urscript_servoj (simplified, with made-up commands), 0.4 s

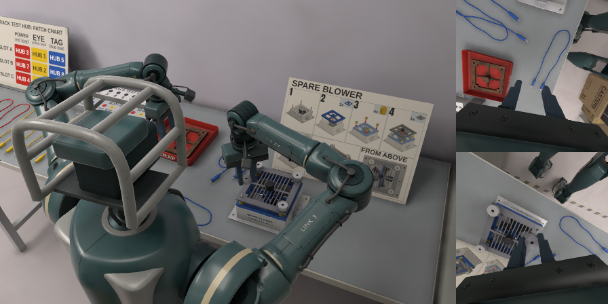R joints 102 14 -88 98 -78 93 -148, 394 12 168, 0 0 -100, -80 60 0, 24. L joints 128 63 -107 115 -68 98 -27, 379 280 223, 1 0 -100, -98 -22 -1, 42. Torso joints 365. Base. Camera -224 -486 968, 56 50 -66, 62 -78 -7
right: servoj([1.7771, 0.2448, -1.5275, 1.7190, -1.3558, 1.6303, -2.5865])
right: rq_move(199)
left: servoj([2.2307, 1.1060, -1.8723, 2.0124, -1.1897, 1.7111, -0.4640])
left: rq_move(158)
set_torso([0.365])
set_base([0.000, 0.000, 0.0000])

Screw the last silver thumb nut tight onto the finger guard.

right: servoj([1.7477, 0.1965, -1.5329, 1.7063, -1.3917, 1.6084, -2.7004])
right: rq_move(218)
left: servoj([2.2305, 1.1078, -1.8723, 2.0129, -1.1897, 1.7107, -0.4651])
